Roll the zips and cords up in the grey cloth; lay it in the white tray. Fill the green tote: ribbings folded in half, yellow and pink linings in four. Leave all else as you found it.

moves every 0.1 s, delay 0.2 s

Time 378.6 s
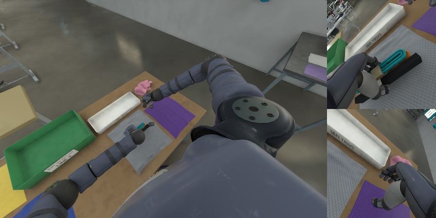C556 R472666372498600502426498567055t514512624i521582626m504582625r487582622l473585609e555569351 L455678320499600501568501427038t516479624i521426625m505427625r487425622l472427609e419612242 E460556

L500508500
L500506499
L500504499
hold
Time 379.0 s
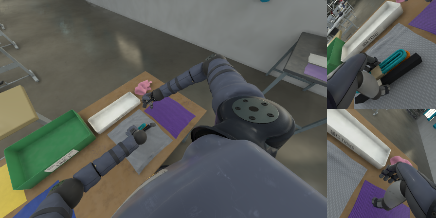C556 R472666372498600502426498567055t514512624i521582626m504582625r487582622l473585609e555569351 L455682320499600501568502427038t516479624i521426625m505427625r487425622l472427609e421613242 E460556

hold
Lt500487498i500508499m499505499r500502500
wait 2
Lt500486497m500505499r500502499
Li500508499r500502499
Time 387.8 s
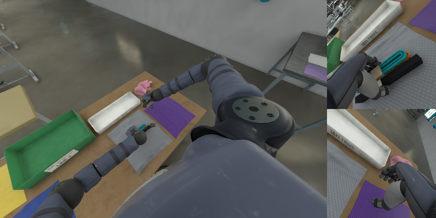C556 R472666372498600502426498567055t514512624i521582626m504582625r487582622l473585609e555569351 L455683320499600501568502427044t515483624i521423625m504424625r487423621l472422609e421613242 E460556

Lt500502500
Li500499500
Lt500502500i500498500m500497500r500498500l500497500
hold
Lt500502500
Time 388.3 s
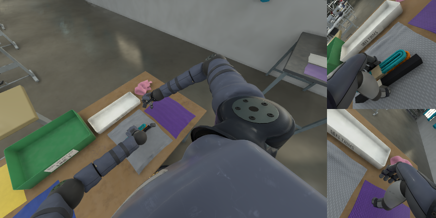C556 R472666372498600502426498567055t514512624i521582626m504582625r487582622l473585609e555569351 L455683320499600501568502427050t515485624i521420625m504421625r487420621l472418609e421613242 E460556

hold
Lt500503500i500498500m500498500r500497500l500498500
hold
hold
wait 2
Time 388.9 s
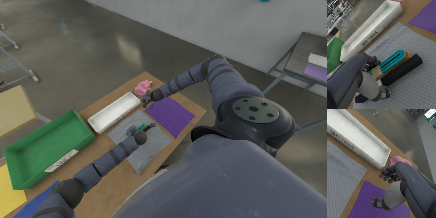C556 R472666372498600502426498567055t514512624i521582626m504582625r487582622l473585609e555569351 L455683320499600501568502427058t515490624i521417625m504417625r487416621l472414609e421613242 E460556

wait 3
R498500500 L500495500
R495500500 L500489500
R492500499 L499483500e492494503
R490499499e490499502 L498478500e490493503
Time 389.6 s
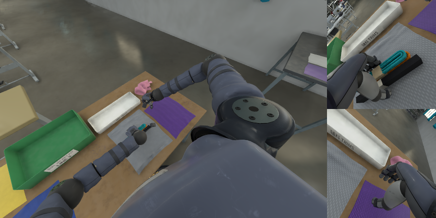C556 R471666372498600501426498567055t514512624i521582626m504582625r487582622l473585609e554569351 L455680320499600501568502427058t515490624i521417625m504417625r487416621l472414609e421613242 E460556

R488500499e488499502 L492474499500499500500e487492500
R485501498e486502501 L486473498500498500500e484491498
R484502496e487505500 L475480499500497500500
R484503495e486504500 L468490499500497500500
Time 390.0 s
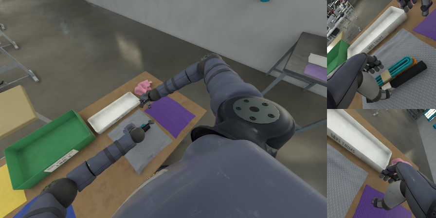C556 R466667372498600502426498567055t514512624i521582626m504582625r487582622l473585609e549569352 L452670320498600501569502428058t515490624i521417625m504417625r487416621l472414609e415609242 E460556

R485504494 L463497498500497500500
R485504494 L462500498500498500500t500499500r500501500l500501500
R487506493 L462501498501498500500
R488508493 L462502499501498500500i500501500m500501500
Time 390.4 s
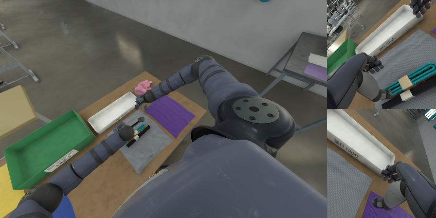C556 R460668370498600502426498567055t514512624i521582626m504582625r487582622l473585609e543572352 L437668319499600501572502431058t515490624i521417625m504417625r487416621l472414609e407606238 E460556

R489510493 L463503499e484491490
R490511494 L463504501500499501500e486491492
R491511494 L468508502500499501500e491494495
R494511495 L475512503
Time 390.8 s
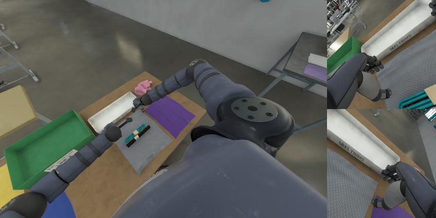C556 R455672367498600501426498567055t514512624i521582626m504582625r487582622l473585609e538576351 L421669319498600502574503432056t515489624i521418625m504418625r487417621l473415609e400603233 E460556

R496509495 L483515503
R497507497 L489515502
R498505498 L493513502
R498504498 L495509501
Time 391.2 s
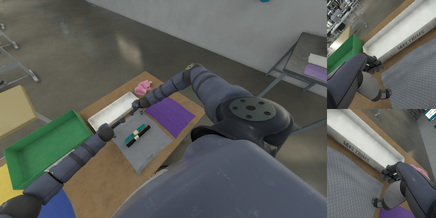C556 R453676365498600502426498567055t514512624i521582626m504582625r487582622l473585609e535579349 L413675321498600502574503433056t515489624i521418625m504418625r487417621l473415609e400603232 E460556

R499502499 L498505501
hold
hold
hold
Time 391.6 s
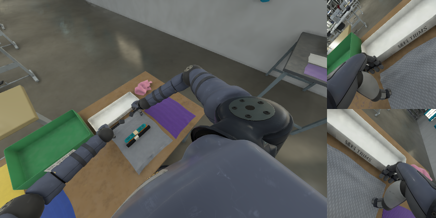C556 R452677364498600502426498567055t514512624i521582626m504582625r487582622l473585609e535580349 L411677321498600502574503433056t515489624i521418625m504418625r487417621l473415609e400604233 E460556

hold
R500503500 L500504499
R500508500 L500508499
R500511499 L501511500
R501512499 L501512500
R501511499 L501511499
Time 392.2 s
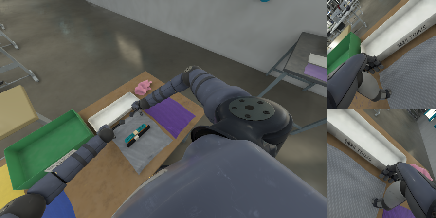C556 R452680365498600502426498567055t514512624i521582626m504582625r487582622l473585609e534582348 L412680321498600502574503433056t515489624i521418625m504418625r487417621l473415609e402605233 E460556

R501509499 L501508499
L500504500
Rt501500500
hold
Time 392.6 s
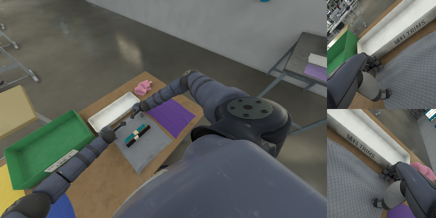C556 R452683364498600502426498567055t514511624i521582626m504582625r487582622l473585609e533584347 L412683321498600502574503433056t514489624i521418625m504418625r487417621l473415609e403606233 E460556

hold
R500502500 Lt501500500
R500503500
hold
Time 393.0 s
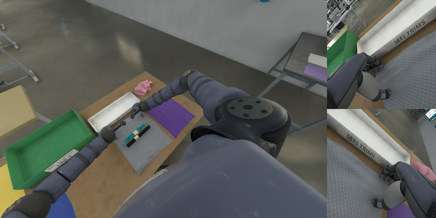C556 R452683365498600501426498567055t514511624i521582626m504582625r487582622l473585609e533584347 L412683321498600502574502433056t515489624i521418625m504418625r487417621l473415609e403606233 E460556

R500504500 Lt501500501
Rt501503500i500498500m500499500r500494500l500494500 L500504500t501497500i500502500m500501500r500506500l500506500
R501504500t501508500i500496500m500498500 L500504499t501491500i500504500m500502500
R501503500t502513499i500494499m500497499 Lt501486499i500507500m500503500
Ri500494499m500497499l500497500 Lt501486499i500506500m500504500r500503500l500502500
R500503501t502514498i500494499m500495499r500497500l500497500 L499503500t501486498i500506499m500505499r500503500l500503500
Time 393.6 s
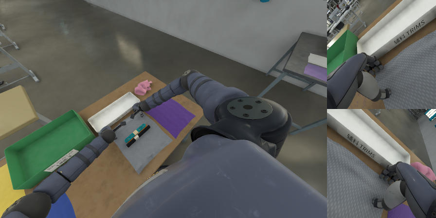C556 R452683365499600501426498567050t514515624i521578625m504580625r487577622l473579609e533584348 L412683321498600502574502433050t514485624i521422625m504419625r487422621l473421609e403606234 E460556

R500503501t501508499m500496500r500496500l500496500 L499503500t501491499i500505499m500505499r500505500l500505500
R500503500i500497500m500496500r500496500l500496500 L499503500t501495500m500504500r500506500l500506500
R501503500t500501501m500497501r500496500l500496500 L500503499t500499500i500501500l500505500
R501503500t500501501i500498501r500497500l500496500 Lm500502500r500504500
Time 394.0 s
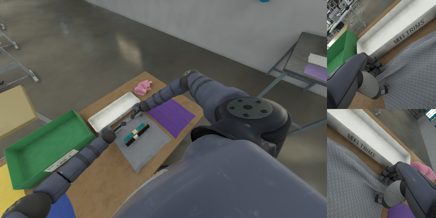C556 R452684364498600501426498567034t516525623i521572624m504576624r487573622l473575609e533584347 L412683321498600502574502433034t515475623i521428625m504425624r487427621l473425609e403606233 E460556

Rr500497500 Lt500501500m500502500r500503500l500503500
R501504500t500499501m500498500r500497500l500497500 Lt500502501
Ri500499500m500498500r500497500l500497500 L499504500t500503501
Rl500498500 Lt500498500i500502500m500501500
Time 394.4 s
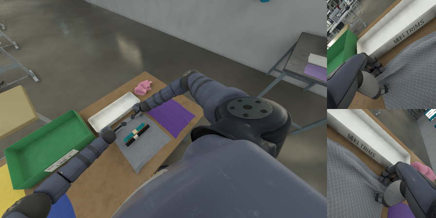C556 R453684364498600502426498567030t516527623i521571625m504573625r487569622l473571609e533585347 L412683321498600502574503433032t515475623i521428625m504427625r487432621l473430609e403606233 E460556

R501504500t499497501i500501500r500501500l500501500 L500504499
Rt499496501i500499500m500498500r500503500l500503500 Lt501494500i500504500m500502500
R501504500t499495501i500499500 L500503499t501491498i500506499m500503499r500501500l500501500
R502504499t500499501m500499500r500497500l500497500 Lt501490498m500504499r500502500l500502500
